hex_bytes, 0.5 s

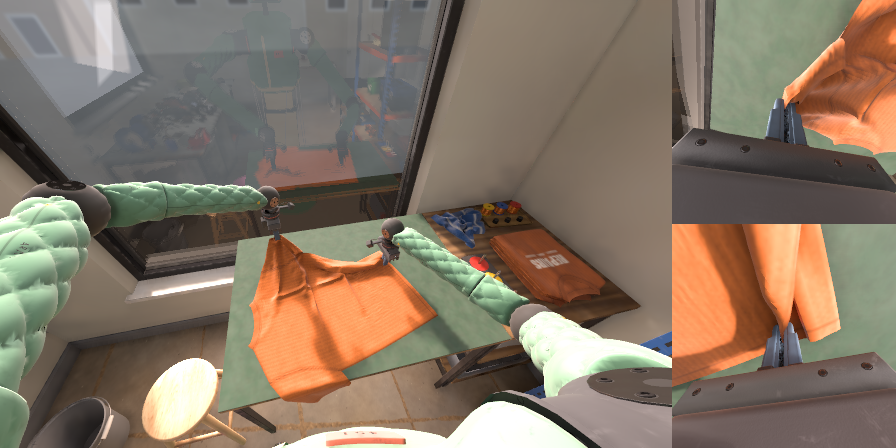R 221 859 654, 0 100 0, -33 0 94, 3. L -255 742 701, 0 100 0, 33 0 -94, 3. Base. Head -12 43. Camera 879, 0 69 72, 100 0 0

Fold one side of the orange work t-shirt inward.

7D384D6C176F7F0801FC38017D782C8937FC800FAC800800800800800
